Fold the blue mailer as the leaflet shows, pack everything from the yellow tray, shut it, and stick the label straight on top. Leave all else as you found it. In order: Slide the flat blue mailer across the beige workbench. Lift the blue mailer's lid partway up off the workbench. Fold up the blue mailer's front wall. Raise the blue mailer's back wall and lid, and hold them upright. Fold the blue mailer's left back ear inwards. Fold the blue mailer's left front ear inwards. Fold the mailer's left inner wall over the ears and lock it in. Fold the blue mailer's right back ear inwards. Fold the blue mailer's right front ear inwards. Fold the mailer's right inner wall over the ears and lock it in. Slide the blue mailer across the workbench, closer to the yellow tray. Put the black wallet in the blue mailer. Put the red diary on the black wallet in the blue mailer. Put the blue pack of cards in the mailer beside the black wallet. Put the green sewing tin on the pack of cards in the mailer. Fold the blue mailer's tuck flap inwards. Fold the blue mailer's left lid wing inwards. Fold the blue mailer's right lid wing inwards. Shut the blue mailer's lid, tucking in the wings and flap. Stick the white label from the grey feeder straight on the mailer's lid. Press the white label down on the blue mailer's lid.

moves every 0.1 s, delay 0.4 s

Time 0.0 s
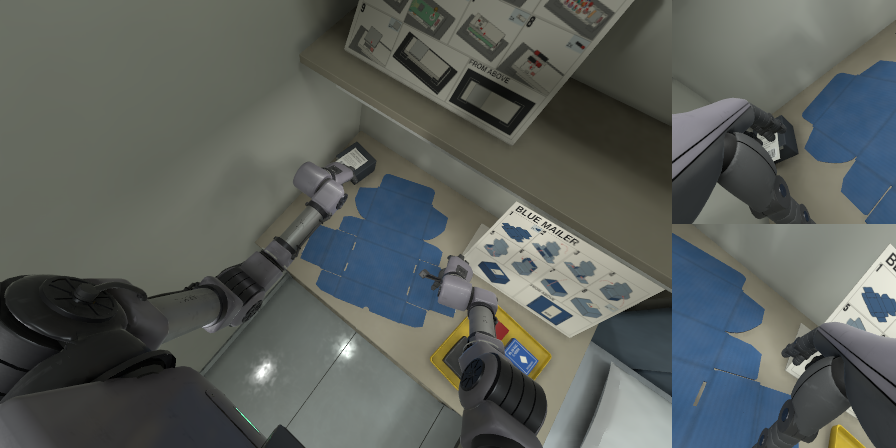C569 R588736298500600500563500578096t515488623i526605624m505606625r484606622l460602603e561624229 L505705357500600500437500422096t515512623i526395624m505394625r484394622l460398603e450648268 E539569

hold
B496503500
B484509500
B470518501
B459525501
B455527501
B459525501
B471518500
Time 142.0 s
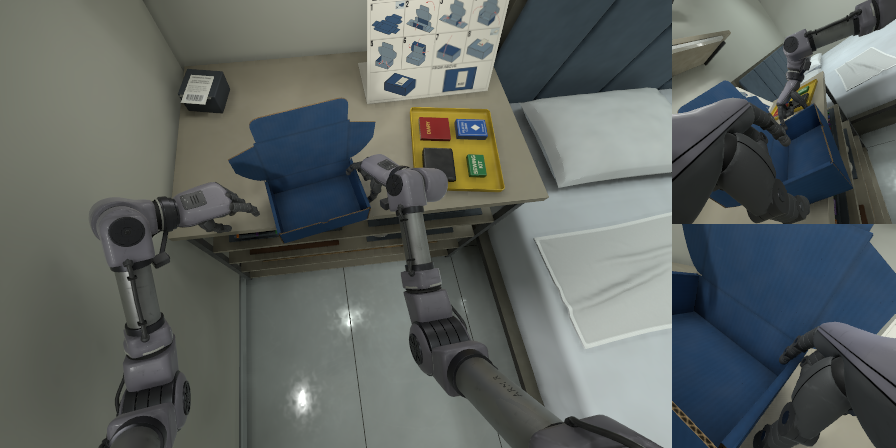C569 R518679348471595507448478582055t515499625i525594626m505544574r489540566l473537559e548645246 L447650311530594516417534456040t515491624i524416626m505457574r489460566l473462559e424644222 E491569

R520500514500510500500
R526500519501513500500
R525500519501513500500i500499500
R524500518500512500500t500507501i500492501m500500499r500500499l500500499
R522500516500511500500t500515501i499485501m500500497r500500497l500500497
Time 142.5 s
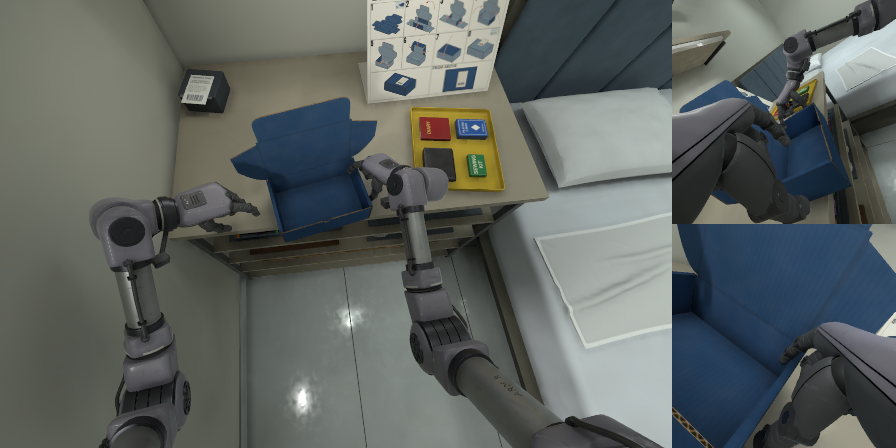C569 R520679350471595508451478584055t515499625i525593626m505544574r489540566l473537559e548645246 L447650311530594516417534456040t515491624i524416626m505457574r489460566l473462559e424644222 E491569

R515500511500507500500t500517500i499484500
Rt500510500i499491500m500500497r500500497
Rt500500499i500501500m500500497r500500497l500500498
Rt500494500i501507500m500500497l500500498
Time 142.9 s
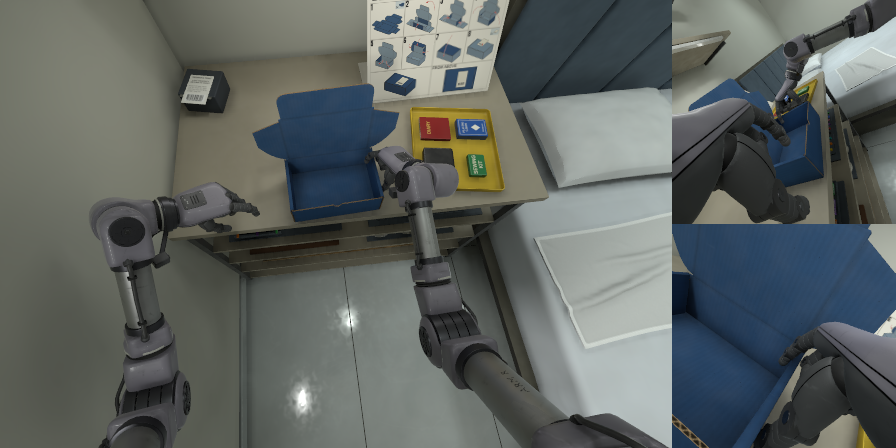C569 R530679358473595513466478591050t515502625i524589626m505544573r489540566l473537559e553644249 L447650311530594516417534456040t515491624i524416626m505457574r489460566l473462559e424644222 E491569

Rt500492500i501509500m500500497r500500497l500500498
Rt500499499i500501499m500500505r500500505l500500504
Rt500498499i500501499
Rt500496499i500504499
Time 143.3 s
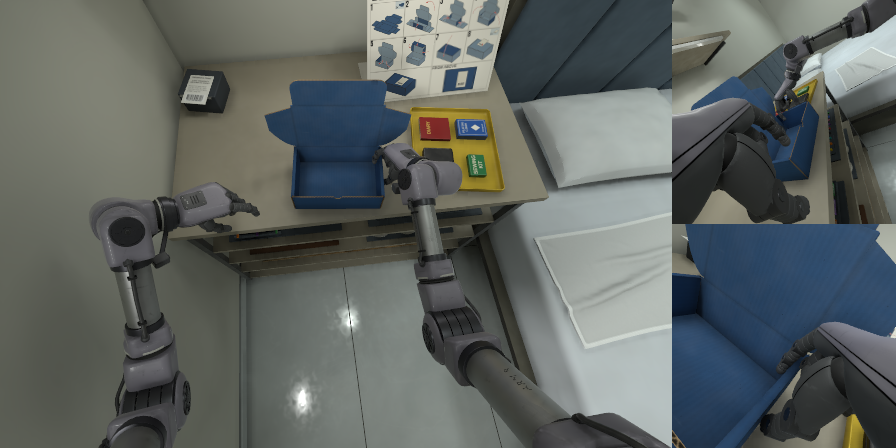C569 R533679360473595514470478593034t515513625i523579627m505544569r489540561l473537556e554644250 L447650311530594516417534456040t515491624i524416626m505457574r489460566l473462559e424644222 E491569

Rt500491500i501509500m500500502 B501498501
Rt500492500i501508500 B501497503
B502496504
Ri500502500 B502495504
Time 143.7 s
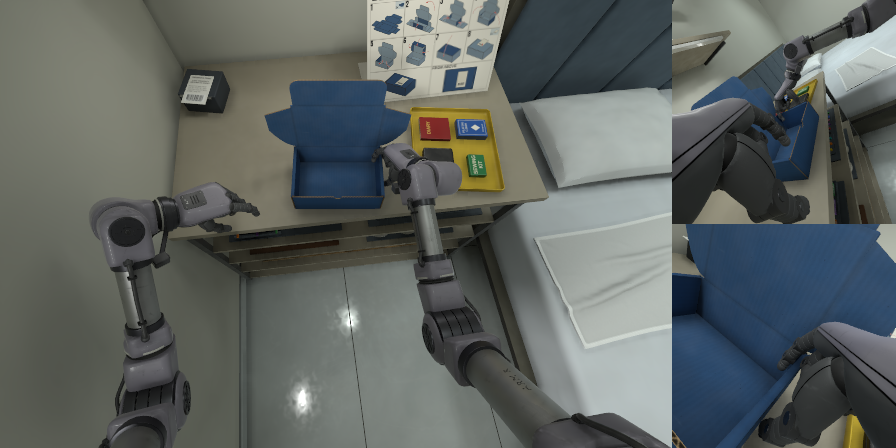C569 R533679360473595514470478593040t515509624i524584626m505544573r489540565l473537558e554644250 L447650311530594516417534456040t515491624i524416626m505457574r489460566l473462559e424644222 E491569

Rt500499500 B503494505
B503493506
B504492507
B504492507
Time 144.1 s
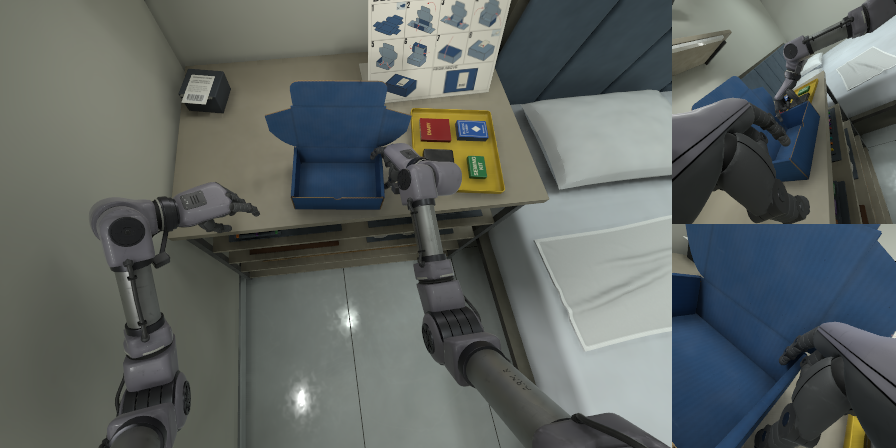C569 R533679359473595514470478593053t515500624i525593626m505544574r489540566l473537559e554644250 L447650311530594516417534456040t515491624i524416626m505457574r489460566l473462559e423644222 E491569

B504491507
B504491508
B505490508
B505490508
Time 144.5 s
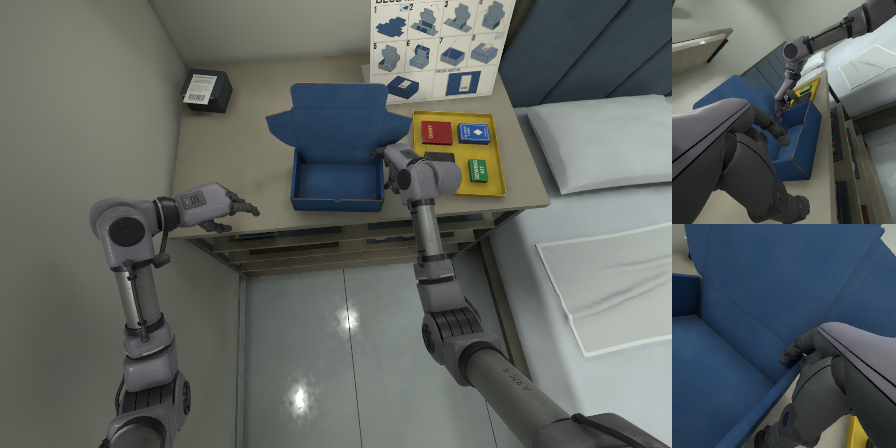C569 R533679359473595514470478593054t515500624i525593626m505544574r489540566l473537559e554644250 L447650311530594516417534456040t515491624i524416626m505457574r489460566l473462559e423644222 E491569

B505490509
B505490509
B505490509
B505490508
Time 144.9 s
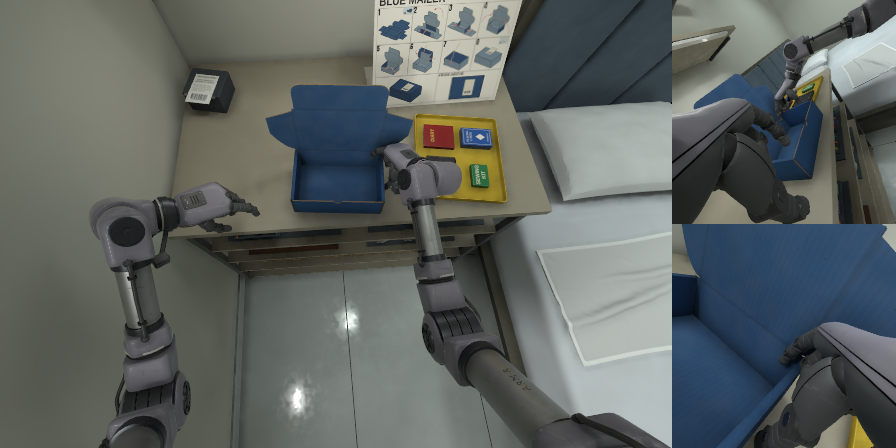C569 R533679359473595514470478593054t515500624i525593626m505544574r489540566l473537559e554644250 L447650311530594516417534456040t515491624i524416626m505457574r489460566l473462559e423644222 E491569

B504490508
B504491508
B504491508
B504492507
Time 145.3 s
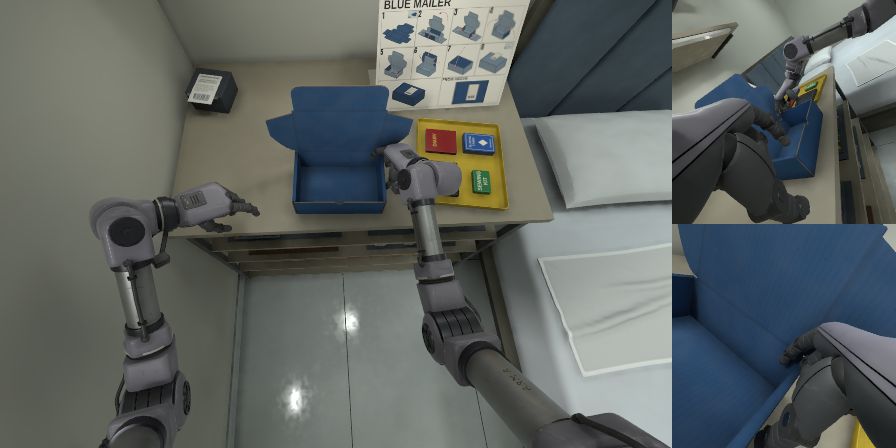C569 R533679360473595514470478593054t515500624i525593626m505544574r489540566l473537559e554644250 L447650311530594516417534456040t515491624i524416626m505457574r489460566l473462559e423644222 E491569

B504493506
B503494505
B502495505
B502495504
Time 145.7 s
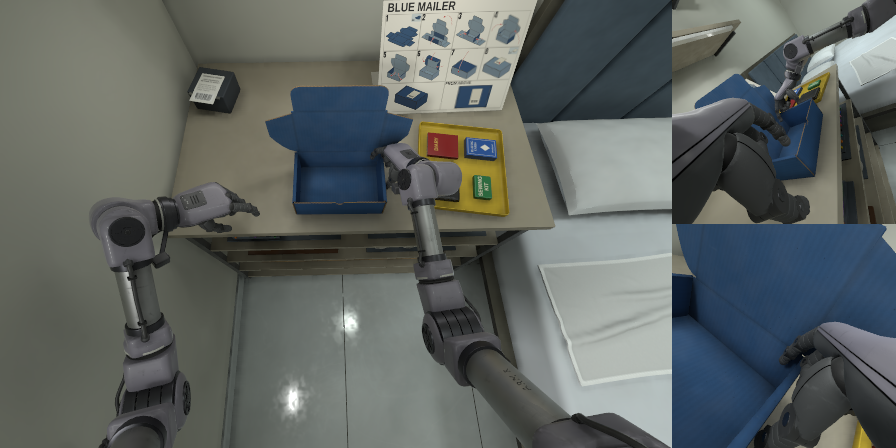C569 R533679359473595514470478593054t515500624i525593626m505544574r489540566l473537559e554644250 L447650311530594516417534456040t515491624i524416626m505457574r489460566l473462559e423644222 E491569

B502496503
hold
hold
B500499501
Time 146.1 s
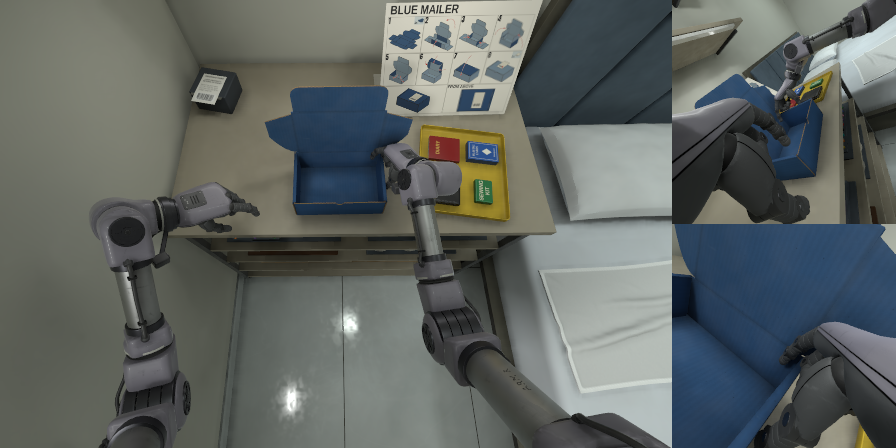C569 R533679360473595514470478593054t515500624i525593626m505544574r489540566l473537559e554644250 L447650311530594516417534456040t515491624i524416626m505457574r489460566l473462559e423644222 E491569

B501497503
B503495504
B504493506
B504492507
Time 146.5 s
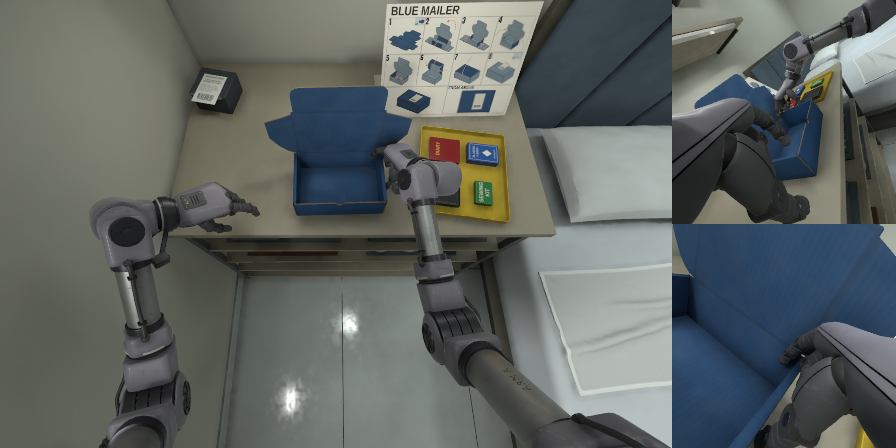C569 R533679360473595514470478593054t515500624i525593626m505544574r489540566l473537559e554644250 L447650311530594516417534456040t515491624i524416626m505457574r489460566l473462559e424644222 E491569

B504491507
B503492506
B502495505
B501497503
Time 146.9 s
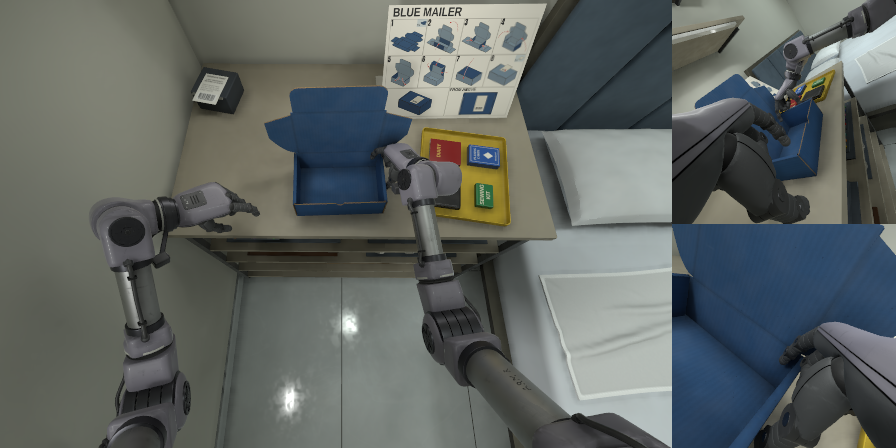C569 R533679360473595514470478593054t515499624i525593626m505544574r489540566l473537559e554644250 L447650311530594516417534456040t515491624i524416626m505457574r489460566l473462559e423644222 E491569

hold
hold
hold
hold
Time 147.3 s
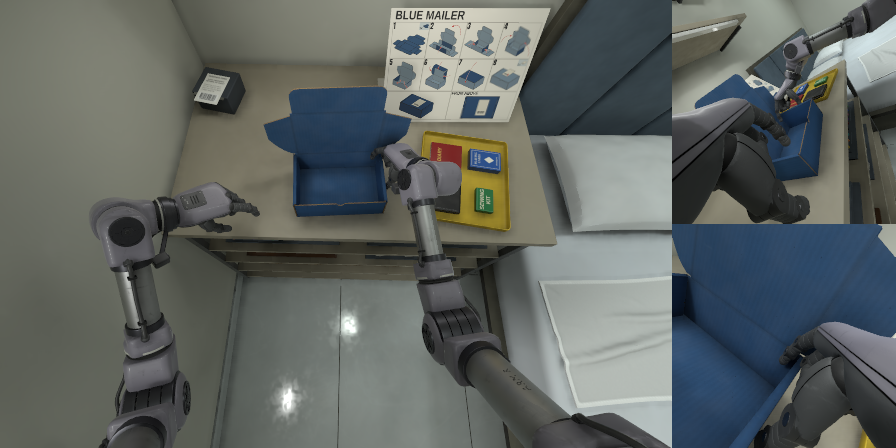C569 R533679360473595514470478593054t515499624i525593626m505544574r489540566l473537559e554644250 L447650311530594516417534456040t515491624i524416626m505457574r489460566l473462559e423644222 E491569

R503483495
R508466489
R517462486
R523471486
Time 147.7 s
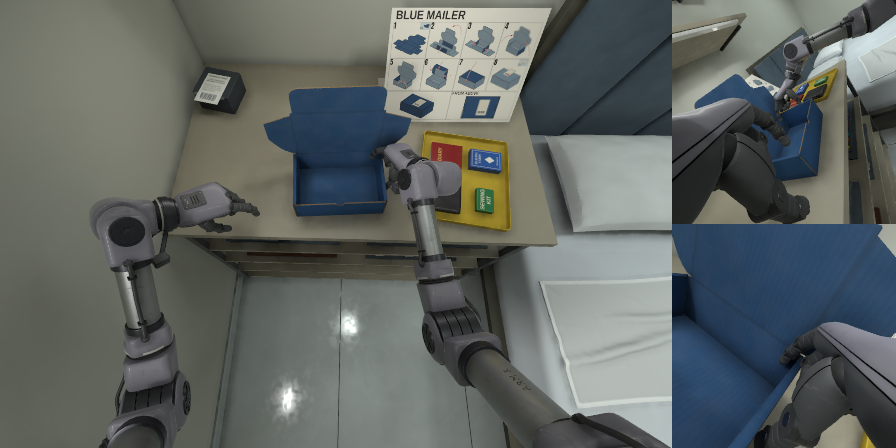C569 R533679360473595514470478593054t515499624i525593626m505544574r489540566l473537559e554644250 L447650311530594516417534456040t515491624i524416626m505457574r489460566l473462559e424644222 E491569

R518484491
R508494496
hold
hold
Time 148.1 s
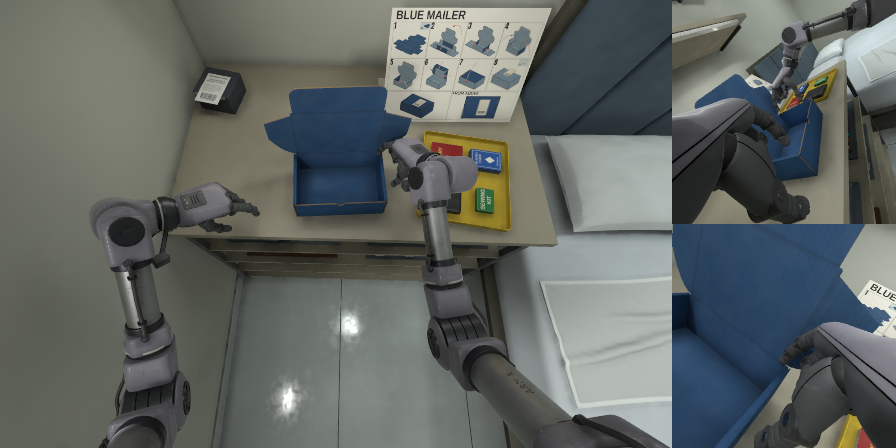C569 R537667355473595515470477593054t515499624i525593626m505544574r489540566l473537559e557645248 L447650311530594516417534456040t515491624i524416626m505457574r489460566l473462559e424644222 E491569

hold
Rt500499500i500502500m500500504
Rt500495500i501506500m500505523
Rt500491499i501507500m500528544
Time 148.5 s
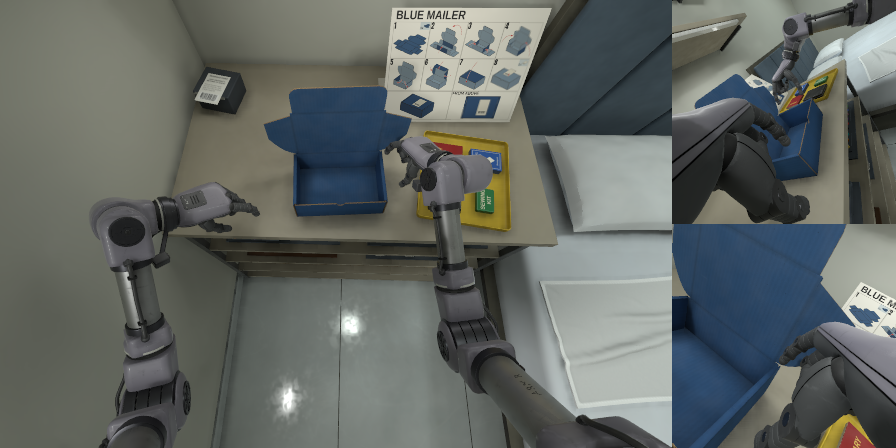C569 R541664353473595514470478593054t515499624i525593626m505544574r489540566l473537559e562645247 L447650311530594516417534456040t515491624i524416626m505457574r489460566l473462559e424644222 E491569

Rt500490498i501507499m500552544
Rt500493499i501507499m500552528
Rm500538508
Rm500518500
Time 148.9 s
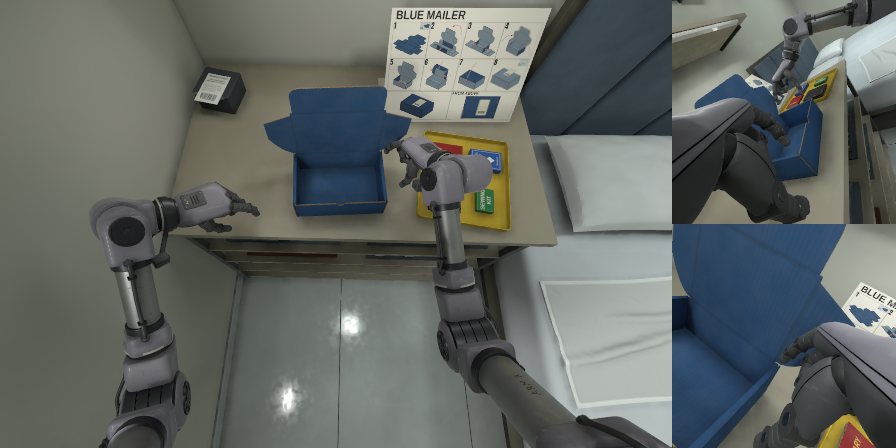C569 R541664354473595514470478593057t515498624i525596626m505543581r489540566l473537559e561645247 L447650311530594516417534456040t515491624i524416626m505457574r489460566l473462559e424644222 E491569

hold
Rm500503500
hold
hold
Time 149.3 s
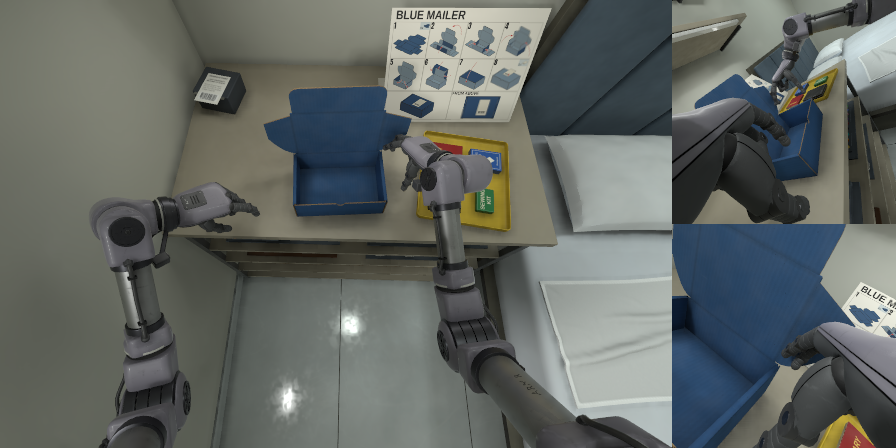C569 R541664354473595514470478593096t515488623i526605624m505601626r489540566l473537559e561645247 L447650311530594516417534456040t515491624i524416626m505457574r489460566l473462559e424644222 E491569

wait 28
R507499499500494498500
R515499498500489496500
R521498497500485495500
R522498496500483495500
R522498496500482496500
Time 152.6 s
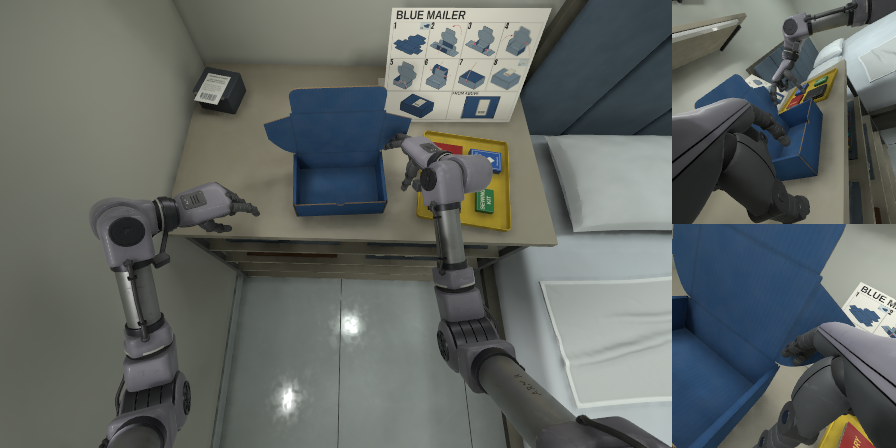C569 R541664353473595514470478593096t515488623i526605624m505606625r489540566l473537559e561645247 L447650311530594516417534456040t515491624i524416626m505457574r489460566l473462559e424644222 E491569

R522499496500482495500
R522500497500483495500
R522501497500483495500
R522503496500483495500
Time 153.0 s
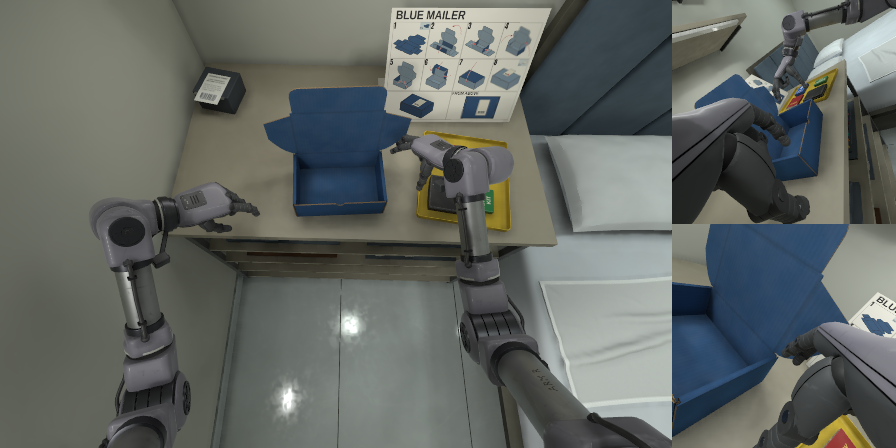C569 R549664352478597509449480584096t515488623i526605624m505606625r489540566l473537559e572643250 L447650311530594516417534456040t515491624i524416626m505457574r489460566l473462559e424644222 E491569

R522505496500483495500
R522508496500483495500
R521510496500483495500
R521512496500483495500
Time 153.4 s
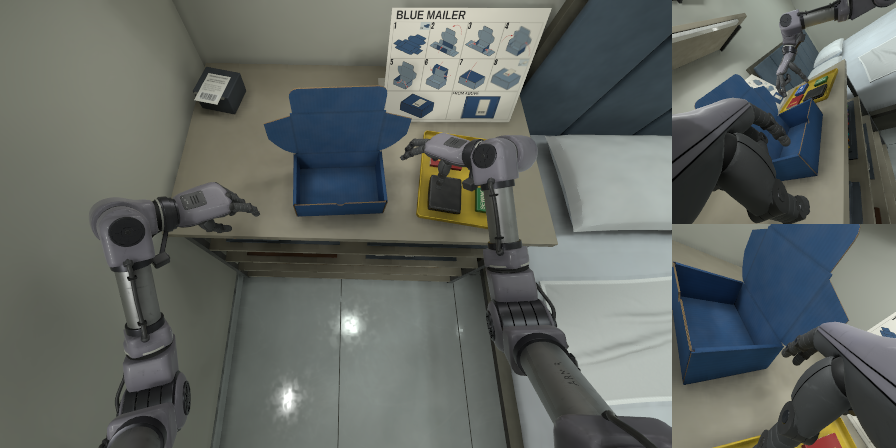C569 R557664351482598505431484571096t515488623i526605624m505606625r489540566l473537559e583638254 L447650311530594516417534456040t515491624i524416626m505457574r489460566l473462559e424644222 E491569

R521513496500483495500
R522513496500483494500
R521513496500483494500
R519512496500485495500
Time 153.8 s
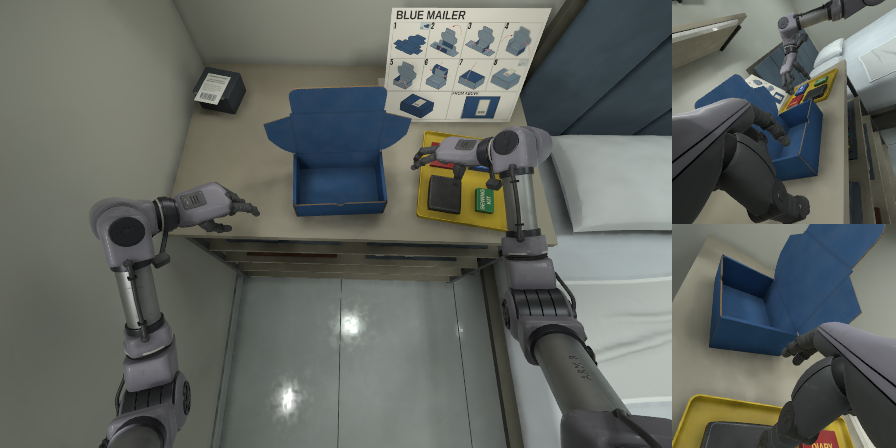C569 R567668348489599502413490549096t515488623i526605624m505606625r489540566l473537559e589634258 L447650311530594516417534456040t515491624i524416626m505457574r489460566l473462559e424644222 E491569

R516511497500487496500
R510506498500492497500
hold
hold
